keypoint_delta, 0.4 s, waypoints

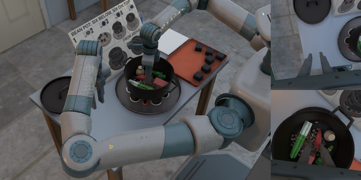R 62 963 955, 0 100 0, 19 0 98, 33. L -147 856 714, 0 100 1, 67 0 74, 29. Base. Camera 1040, 0 74 67, 100 0 0

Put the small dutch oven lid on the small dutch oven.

R501434504 L500500500 B500500500
